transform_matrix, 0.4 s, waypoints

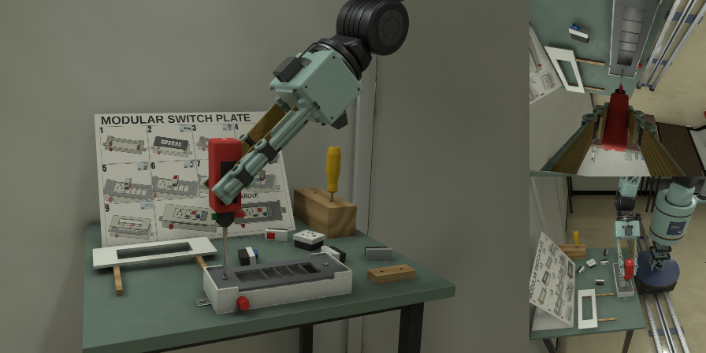R 633 -462 191, 72 1 -70, -3 100 -1, 41. Camera 812 219 344, -33 -92 -20, -94 33 1
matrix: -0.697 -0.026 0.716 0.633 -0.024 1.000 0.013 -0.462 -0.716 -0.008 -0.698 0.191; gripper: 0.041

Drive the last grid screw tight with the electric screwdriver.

matrix: -0.697 -0.033 0.717 0.632 -0.028 0.999 0.018 -0.462 -0.717 -0.007 -0.697 0.192; gripper: 0.030
